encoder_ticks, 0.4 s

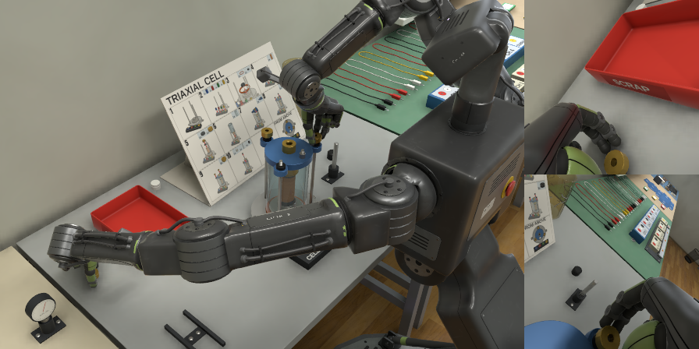R joints 140 -12 -119 93 134 -96 161, 351 16 228, -1 0 -100, 12 -99 0, 20, tips 11 29 124, 24 62 125, 6 64 125, -10 43 56, -22 41 51. L joints 85 59 -109 43 141 -51 -66, 561 525 16, 0 -1 -100, -87 50 0, 38, tips 15 -20 124, 24 -73 125, 6 -73 125, -10 -40 66, -22 -39 59. Torso joints 364. Base. Camera -288 909 965, 53 -59 -62, -74 -67 1
3641,1914,693,3103,3569,956,3876,20,11,29,124,24,62,125,6,64,125,-10,43,56,-22,41,51,3010,2721,808,2535,3656,1465,1301,38,15,-20,124,24,-73,125,6,-73,125,-10,-40,66,-22,-39,59,364,0,0,2048

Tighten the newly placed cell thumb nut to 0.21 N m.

3586,1919,698,3039,3613,891,4004,5,20,53,115,22,52,121,6,54,121,-10,43,56,-21,41,51,3009,2720,808,2533,3658,1464,1300,38,15,-20,124,24,-73,125,6,-73,125,-10,-40,65,-21,-39,59,364,0,0,2048
